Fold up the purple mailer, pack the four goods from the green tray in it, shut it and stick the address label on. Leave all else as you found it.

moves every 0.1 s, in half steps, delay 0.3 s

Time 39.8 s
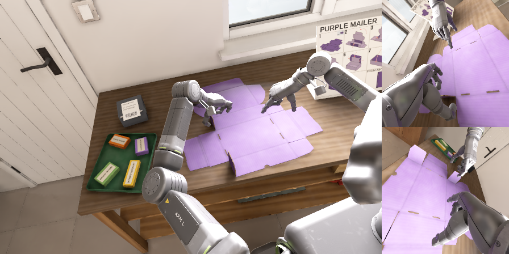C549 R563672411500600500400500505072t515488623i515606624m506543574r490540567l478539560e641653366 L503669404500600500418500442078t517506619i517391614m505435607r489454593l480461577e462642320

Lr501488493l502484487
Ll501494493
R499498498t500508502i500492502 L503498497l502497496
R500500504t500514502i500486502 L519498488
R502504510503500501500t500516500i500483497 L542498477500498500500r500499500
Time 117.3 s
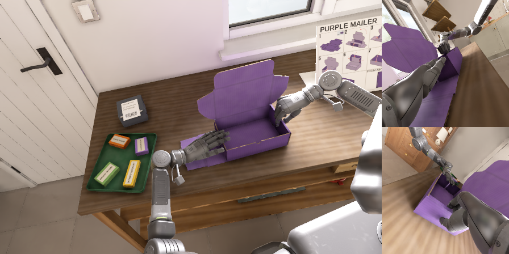C549 R563679399469595496407469480000t515537624i517555625m506546561r490543556l478542551e652658358 L497694376560578517432561458029t556396574i527357597m504347602r482355598l460378585e456675286

R497500499i500502499m500500501 Li500514514
R497494499t501498500i500503500
R498494501t500492500i499509499m500498504r500498503l500498504 Lr496504504
R498494501t501492500i499508499m500497508r500497504l500499503 Li499514514r496505505
Rt500493500i498506499m500498509r500498506l501498506
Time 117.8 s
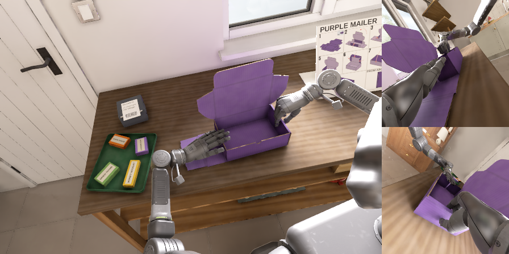C549 R563679399471595494407470480005t515533624i516559626m506547562r490543556l478542551e652658358 L497694376560578517432561459030t556396574i528356596m504347602r483353595l460378585e456675285

Rt500499500i499503499m500500503r500499503 Lr496506506
Rm500499504r500500502l500500503 Li499514514r496506506
Ri500499500m500499504r500500502l500500502 Li498514514r496506506
Ri500498500m500499504l500500502
Ri500497501r500500502 Lr496506506
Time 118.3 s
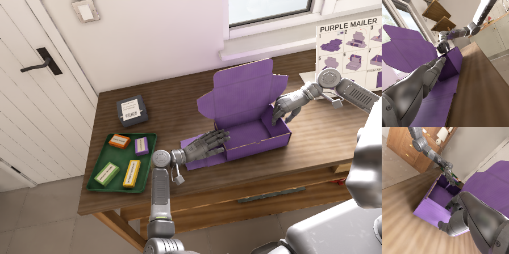C549 R562678399471596494407470480017t515526624i515570625m506544569r490540562l479539557e652657359 L497694376560578517432561459030t556396574i528356596m504347602r482354596l460378585e456675285

Ri500496500m500501503r500500502 Lr497506506
Ri500495500r500500502 Lr497506507
Ri500495500m499501504r500500502 Li499515514r497506507
Rt500502500i500498500m499501503 Lr497506506
R498506501501500491500t500504500i501500500m500501502 Lr496505506
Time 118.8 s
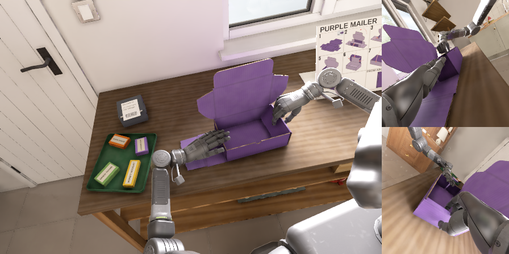C549 R563677399471596494407470480015t515527624i515570625m507543573r490540565l478539559e652657359 L497694376560578517432561459030t556396574i527356596m504347602r482356598l460378585e456675285

R496506502504500483500t500504500m500501501 Lr496505505
R493506499505500472500t500504500
R491506499506500465500t500504500 Li500513512r496505505
R491508499506500458500t500504500 Lr496505504
R491508499507500456500t500504500
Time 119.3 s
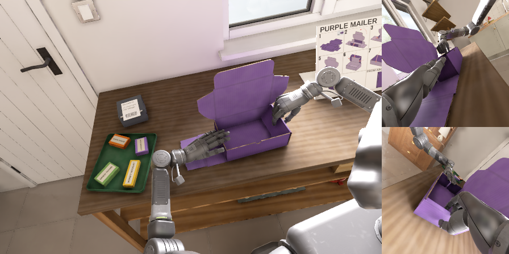C549 R563677399477597496405477480012t515530624i515570626m506543573r490540566l478539559e651656360 L497694376560578517432561459029t556396574i526358598m504347602r483355598l460378585e456675285

R490510498509500455500t500504500
R492510497508500457500t500502499i500495499e459468531 Li500513512r496504504
R493508499506500465500t501507497i501490498m500500499r500500498l501500498
R496506500505500472500t501512495i501485496m500500497r500500497
R498502501504500483500t501512496i501488497l501501497 Li500514513
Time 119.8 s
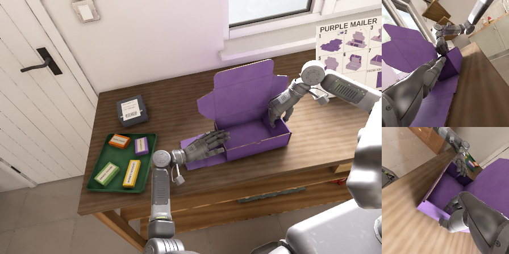C549 R562678399511599503403511480009t515533625i515570626m506543573r490540566l478539559e643649367 L497694376560578517432561459029t556396574i527357597m504347602r483356598l460378585e456675285

Rt501512497i501492498m500500497r500500497
Rt501511497i501496499m500500497r500500497l501500498 Lr496505506
Rt502511496i501496499m500500497l500500498
Rt501512496i500495499m500500497r500500497l500500498 Lr496506507
Ri500494499m500500497l500500498 Li499513513r496506507
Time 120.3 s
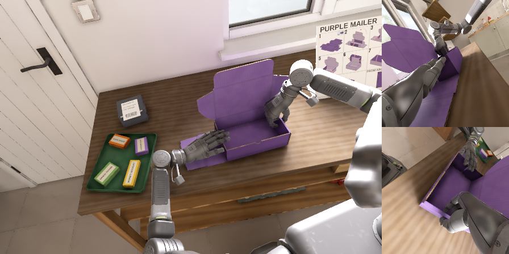C549 R562679399527596506406528480001t515537623i516562624m506544570r490540562l479540556e637645370 L497694376560578517432561459029t556396574i527358597m504347602r482355597l460378585e456675285

Rt501510497m500500497r500501497l500501498
Rm500500497l500501498 Lr495505506
Rm500501498r500501498l500501498 Li500512512r495507507
R496500500498500505500t501507498i500498499m500501498r500501498 Lr496508508
R498498501497500514500t501505499i500500499l500501499 Lr496509509
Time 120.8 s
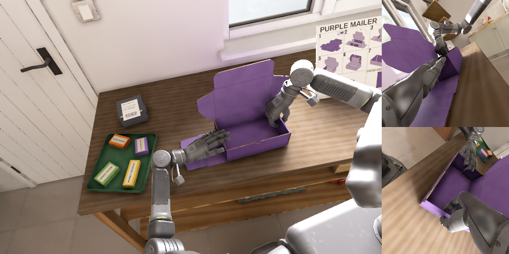C549 R563679399527596506406528480000t515538623i516560624m506544565r490541559l479541553e637645370 L497694376560578517432561459029t556396574i527357597m504347602r483354597l460378585e456675285

R503496501494500527500t501504499i500501500r499501499 Lr495506506
R505494502491500539500t501504499i500501500m500500501r499501500
R507494501490500548500t501504499l500499501 Lr494505504
R507494501489500550500t501503499i500499500m500500502r500500501
R508494503490500548500i500499500m500499502r500500502l501499502
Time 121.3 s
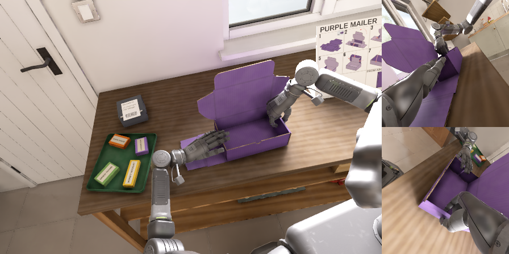C549 R562678399515599503403516480002t515537624i515563624m506545563r490542556l478542551e640646369 L497694376560578517432561459029t556396574i527356597m504347602r483356598l460378585e456675285

R506494504492500538500i500499500m500499503 Lr495505505
R503498503496502526500t501505499i500498500r500500502 Lr495506506
R501506502497500512500t501504499l500500501
R500512500m500500501
R498514501l500499501 Lr496506506
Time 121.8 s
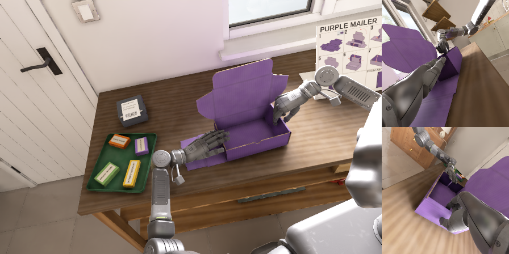C549 R563677399478598496405478480003t515536624i515565625m506544566r490542558l479541553e651654361 L497694376560578517432561459029t556396574i527356596m504347602r482356597l460378585e456675285

R497514499500500500500m500500501 Li500513513
R497520499t500503499r500499501
R497528499
R498534501
R500540500t500503499i501497499m500500502 Lr496506507
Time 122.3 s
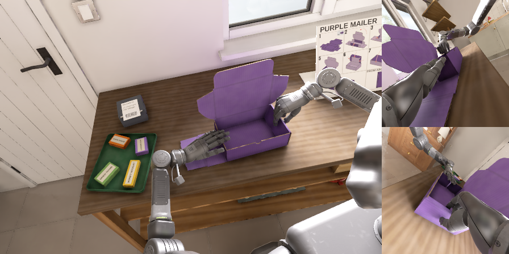C549 R563678399474596495406473480003t516537624i515566625m507544566r490542559l478540554e652656359 L497694376560578517432561459030t556396574i527356596m504347602r482356598l460378585e456675285

R500542500
R500544500 Lr497505506
R500546500 Lr497505505
Lr497504505
hold
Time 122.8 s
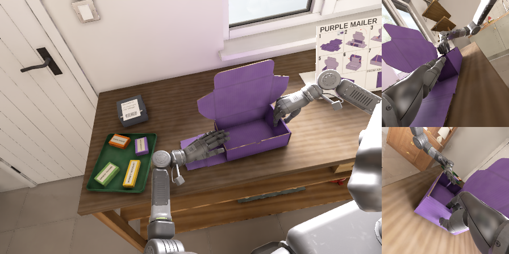C549 R563679399472596496406472480005t515535624i516564625m507545564r490541560l478540554e652657359 L497694376560578517432561459030t556396574i526356596m504347602r482355598l460378585e456675285

Li501514514
Lr497508508
Lr497508509
hold
Lr496506505
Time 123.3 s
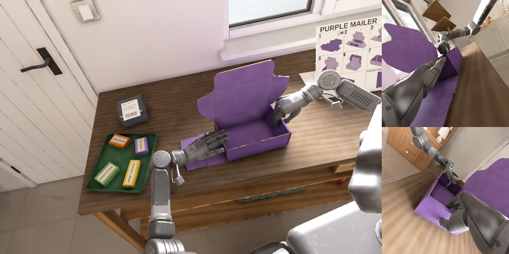C549 R563679399472596497406472480005t515535624i516564625m507546564r490541560l478540554e652657359 L497694376560578517432561459030t556396574i526356596m504347602r482354597l460378585e456675285

Li502514514r496508508
R500544500495500489500t500508498i500495499 L500530500i502513513r496509508
R497540499497500484500i500494499m500498502r500501498l501501499 L500524500r495505504
R497536499498500475500t500509498m500499501l501501498 L502520499r495504502
R495530498500500465500m500499501r500501497 L502516499i502512512r495503501
R495522498502500460500m500499501l500501498 L502514499i502512511r495503501
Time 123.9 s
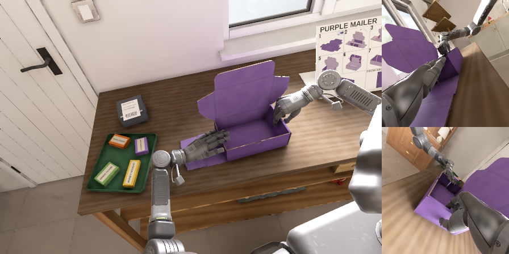C549 R563679399473596497406473480005t515535624i516564625m507546564r490541560l478540554e652657359 L497693376560578518432561459029t556396574i526357598m504347602r483356599l460378585e456675285

R492514497503500457500r500501498e467466529 Lr495503500
R492508497504500455500 Li501510509r495502499
R492502497505500456500 Lr496501497
R492496497506500463500l500500499 Li500508507r498501499
R493492499507500471500 Li500508507r499501500
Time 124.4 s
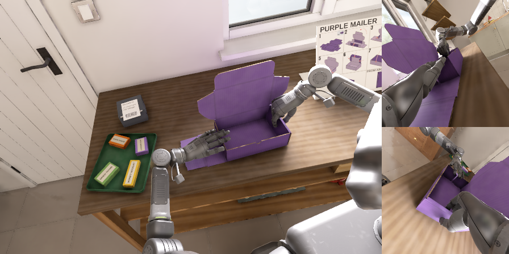C549 R562680399497600501402498480003t515536624i515562625m507545560r490542557l478541552e647651364 L497692376559579517432560458027t556396574i527361602m504347602r482358601l460378585e455674285

R495492498504500479500 Li499508506r500501501
Lr500499500
Li498505505r501501502
R501498497502500499500t501508497 Li498504503r502501503
Li498504503r502502503
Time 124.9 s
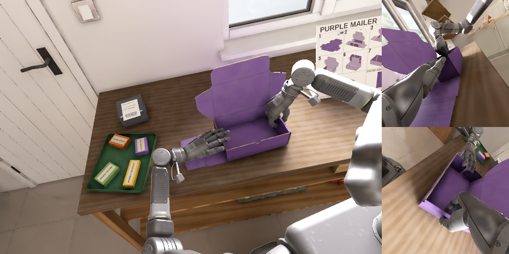C549 R562679399525597505405526480002t515536624i515561625m507545563r490543556l478542551e638645370 L497692376559579516431559458027t556396574i528361602m504347602r479357597l460378585e455674285

Li498503503r502502503
L501512497r502503503
Lr502503504
Li498504504
Li498503503r501503504
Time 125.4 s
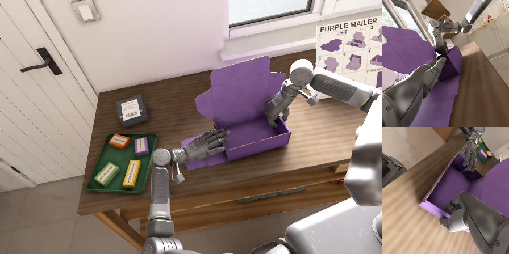C549 R562678399527596506406527480002t515536624i516561625m507545563r490543556l478542551e637644370 L497693376558580516431559458027t556396574i527361600m504347602r481355595l460378585e455674285

R500502500 L501508497r500503505
L501504497
L501500497r499504505
R499500498 L499496498i499502503r499503504
Lr499502502
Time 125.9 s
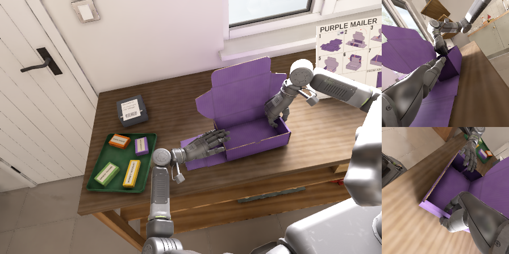C549 R562679399527596506406527480001t515537624i516561625m507545563r490543556l478542551e637644370 L497693376558580515431559458028t556396574i526359599m504347602r483354597l460378585e455674285

Li500500501r499502502
L502504499i500499499
hold
Lr498500500
Li500499499r497500499
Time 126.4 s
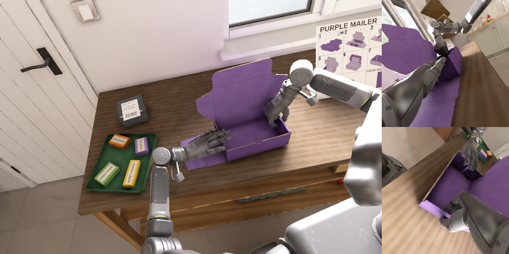C549 R562679399527596506406527480001t515537624i516561625m507545563r490543556l478542551e637645370 L497692376558580515430558458028t556396574i526359600m504347602r484357600l460378585e455673285

hold
Li500499499r497500499
Rt501511497i501493498l500500501 Lr496500499
Rt502517494i502487495 L499504498r496500498
Rt502518493i502486495 L499502498r496499498
Rt502518493i502487495l501500500 L501500497r497499497
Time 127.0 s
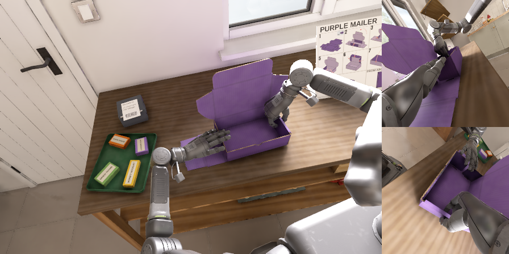C549 R562679399527596506406527480001t516537624i516561625m507545563r490543556l478542551e637645370 L497692376558580515430558458029t556396574i527356597m504347602r484357600l460378585e455674285

L502500499r497499496
Lr497498495
Lr498498495
Li501500500r500498497
Lr502502503
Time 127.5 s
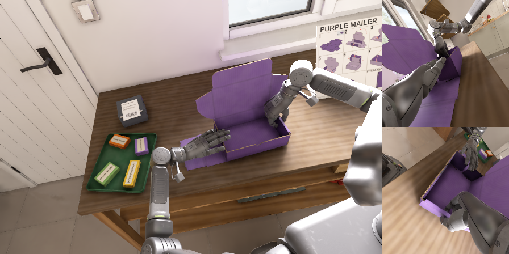C549 R562679399527596506406527480000t516539623i516559624m507545563r490543556l478542551e637645370 L497692376558580515430558457030t556396574i526356596m504347602r481356599l460378585e455673285

Lr503502504
R502498499499500507500t502516494i502489496
R504496498496502517500 Lr501500501
R506496499494502531500t502515494i502490497
R509494501492502543500 Lt499500501
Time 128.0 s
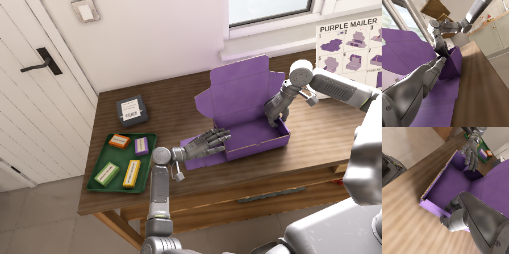C549 R562679399527596506406527480000t516539624i516559624m507545563r490543556l478542551e637645370 L497692376558580514430557457030t556396574i527356596m504347602r481356597l460378585e455673285

R512496502490502548500i501492497 Li499501500
R511496500491502550500
R509496501492502543500 Lt501500500i499501501
R506496499493500534500i501494498
R504508500496500521500 Lt500500499i500500501
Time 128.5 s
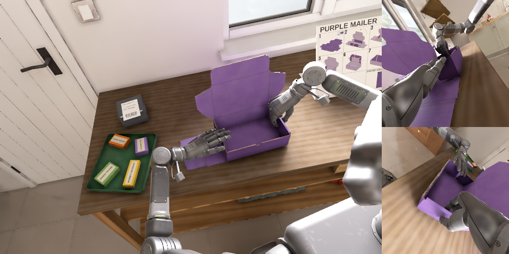C549 R562678399501600500402501480000t516538624i517557624m507546563r490543556l478542551e646650365 L497692376557581514430557457030t556396575i527356596m504347602r482355597l460378585e455673285

R502522499498500510500 Lt497499500
R499528498i501492497
R499534498t501516494 Lt495498500
R499536498t500515495i501491497m500499500 Lt501500500i501501501
R501538497
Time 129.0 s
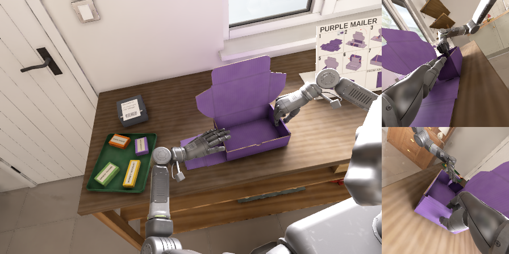C549 R563679399476597496405476481000t516538624i516558624m507546563r490543556l478542551e652656359 L497692376557581514430557457030t557397574i526356596m504347602r482355597l460378585e455673285

R501540497 Lt503501500
hold
hold
Lt499500500i502501501
Lt499500500
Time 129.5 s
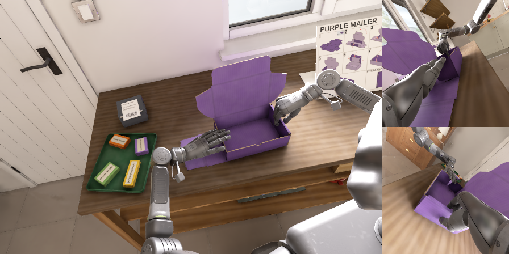C549 R563679399475597497405475481000t516538624i516558624m507547562r490543556l478542551e652656359 L497692375557581514430557457030t555396574i526356597m504347602r482356598l460378585e455673285

Rt500515495
R501542497t500514495i501492497
R501544497i501493498
R502546499t500513496
R502550499 L499500503i500501501
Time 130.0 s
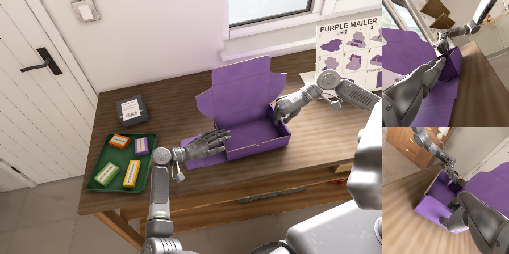C549 R563679399475597497405475481000t516538624i516557624m507547562r490543556l478542551e652656359 L497692375557581514430557457030t555396574i527357597m504347602r482356598l460378585e455673285

Lr500500499
R504552498
hold
Lr500499500
hold
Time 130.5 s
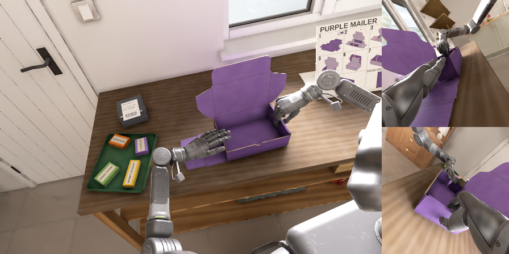C549 R563679399475597498405475481000t516537624i516557624m507547562r490543556l478542551e652656359 L497692375557581515430557457029t555396574i527357597m504347602r482356598l460378585e455673285

hold
hold
R500536496497500482500t501517494i502490496m500498501 L502486504
R499524492497502468500t503528487i504480490m500498502l500500501 L500470504i500499500
R498512490500502461500t504536481i506471484 L493450505499500503500
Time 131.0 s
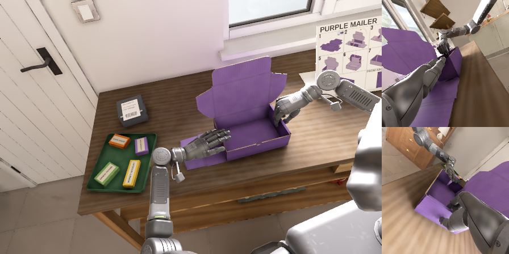C549 R563680399475597498405475481000t516537624i516557624m507547562r490543556l478542551e652657358 L497692375557581515430557457029t555396574i527357597m504347602r482355597l460378585e455673285

R497502488503502462500m500498502l501500500e480468528 L486440502499500507500e473468507
R498500490503500466500t505535480i506470483l500500499 L466438497496502517500i500500499
R499500492504500468500 L447446494496504526500i500499498
R495502493505500467500t505535480m500500501 L437454495495506533500i500500499
R493502494508500462500 L432462494494506535500
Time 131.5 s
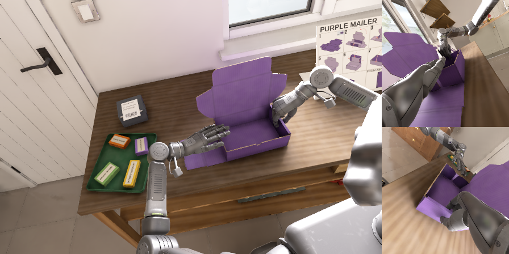C549 R563680399495600500402495482000t515539624i516557624m507545562r490543556l478542552e649652363 L496684376556582514429555456030t555396574i527356597m504347602r482355598l460378585e452670286

R492504497506500465500 L430466495494506535500i500501501
R497504497504500470500t505537480i506472485 L429468496493506534500
R512502502 L429468496493506534500
R528502503501500493500 L432470494492506536500
R542502506 L435476495492504538500
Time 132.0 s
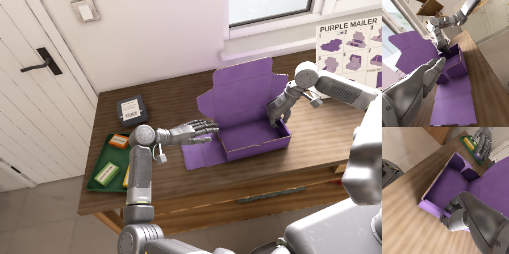C549 R562680398523597504404524483000t516538624i517556623m507545563r490543556l478542551e640646369 L480674375533594508415533458030t555396574i527356596m504347602r482355598l460378585e444656290

R542502506 L442488497491504539500
R528506505i506473486 L455518497490504537500
R512508502 L473542498488502533500
R504512500 L487550499490500528500
R504514500500500496500 L494540501492500521500
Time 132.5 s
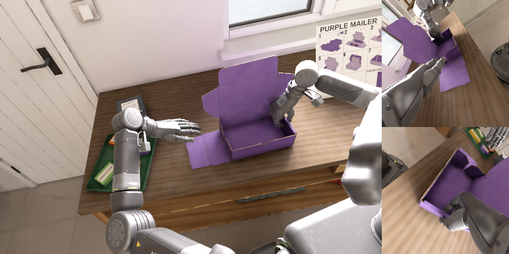C549 R568680399529596505406529483000t516538624i516556623m507545563r490543556l478542551e642645369 L461668374503600500408503460030t555396574i527357597m504347602r482355598l460378585e441644295

L500522500
hold
R506514499 L502500499
Rt505538479i505474487
hold
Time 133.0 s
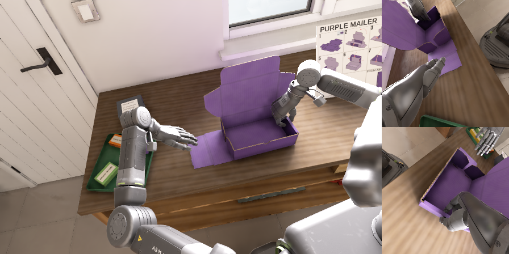C549 R569680399529596506406529483000t516538624i516556623m507545563r490543556l478542551e643645369 L456677373482598492410481462030t555396574i527357597m504347602r482355598l460378585e442644297

Lt504502501i499501502m500501502
Lt519519511i495509510m500518515r500509508l500501502
Lt522548530i492520519m500572522r502550523l502517513
Lt500576544i490528521m501602490r506592504l511560515
Lt457592541i492527517m502587460r507592465l518580485
Lt445574523i496520510m502542455r505556447l514562463
Lt457544505l511526460
